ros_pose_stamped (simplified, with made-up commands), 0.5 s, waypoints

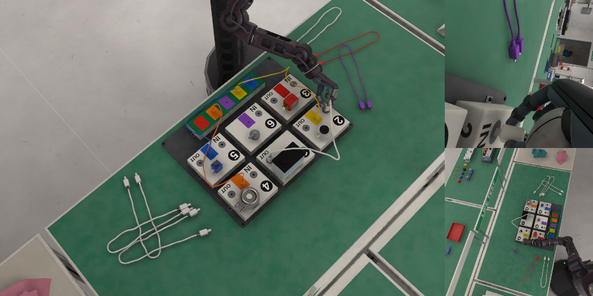R 314 -592 63, 6 -79 -61, 100 9 -2, 2, tips 11 29 103, 20 51 106, 6 37 53, -9 36 47, -18 35 43. Base. Camera 142 -1471 1486, -11 43 -90, 99 13 -5
pose: {position: {x: 0.3138, y: -0.5916, z: 0.0629}, orientation: {x: 0.602, y: 0.667, z: -0.304, w: 0.319}}
gripper: {position: 0.0024}
thumb: {thumb_x: 0.0109, thumb_y: 0.0292, thumb_z: 0.1033}
index: {index_x: 0.0202, index_y: 0.0511, index_z: 0.1056}
middle: {middle_x: 0.0057, middle_y: 0.0374, middle_z: 0.0530}
ring: {ring_x: -0.0086, ring_y: 0.0358, ring_z: 0.0467}
little: {little_x: -0.0183, little_y: 0.0353, little_z: 0.0426}
base: {forward: 0.0000, left: 0.0000, turn_left: 0.000}

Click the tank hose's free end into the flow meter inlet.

pose: {position: {x: 0.3098, y: -0.5931, z: 0.0438}, orientation: {x: 0.602, y: 0.668, z: -0.305, w: 0.314}}
gripper: {position: 0.0000}
thumb: {thumb_x: 0.0197, thumb_y: 0.0469, thumb_z: 0.0961}
index: {index_x: 0.0162, index_y: 0.0319, index_z: 0.0973}
middle: {middle_x: 0.0057, middle_y: 0.0375, middle_z: 0.0531}
ring: {ring_x: -0.0087, ring_y: 0.0360, ring_z: 0.0464}
little: {little_x: -0.0180, little_y: 0.0353, little_z: 0.0426}
